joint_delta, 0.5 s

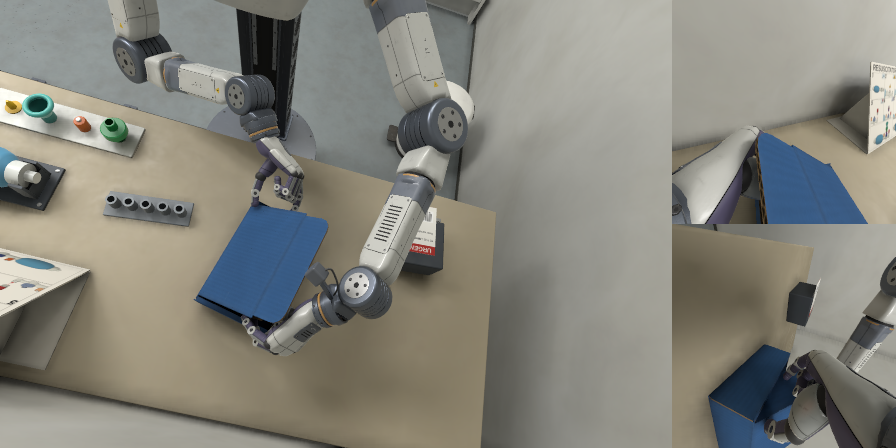R joints 22 -1 -62 106 -12 -60 -41, 477 167 891, 87 -5 -49, 2 100 -7, 41, tips 15 8 124, 15 85 125, 6 43 74, -10 40 66, -21 39 59. L joints 61 37 -63 56 116 -48 -3, 702 186 908, -16 -72 -68, -98 21 1, 0, tips 15 -40 124, 24 -53 125, 2 -51 125, -10 -43 56, -22 -41 51. Torso joints 694. Camera 745 222 1612, -34 10 -93, -20 96 18

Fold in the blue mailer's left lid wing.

R489524530544592511513522t500485500i500515500m500500500r500500500l500500500 L500498499499499499500500t502474487i497512495m503513492r500501500l500500500
